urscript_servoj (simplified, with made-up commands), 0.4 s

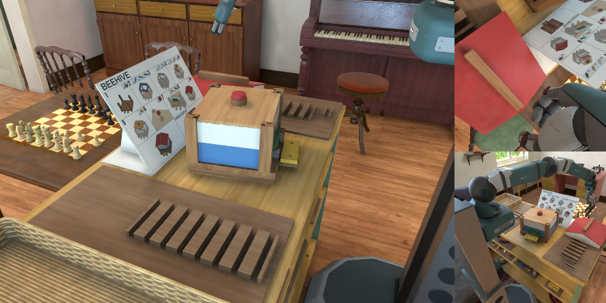R joints 20 76 36 39 -114, 789 -306 319, 36 -72 -59, 25 69 -68, 10, tips 17 49 121, 23 71 100, 5 77 106. Torso joints 901. Base. Camera 192 964 611, 35 -77 -53, -91 -42 0
servoj([0.3502, 1.3311, 0.6356, 0.6875, -1.9853])
rq_move(229)
set_thumb([0.017, 0.049, 0.121])
set_index([0.023, 0.071, 0.100])
set_middle([0.005, 0.077, 0.106])
set_torso([0.901])
set_base([0.000, 0.000, 0.0000])

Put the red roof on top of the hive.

servoj([0.3506, 1.3301, 0.6387, 0.6858, -1.9857])
set_thumb([0.016, 0.049, 0.120])
set_torso([0.864])
set_base([0.000, 0.000, -0.0003])
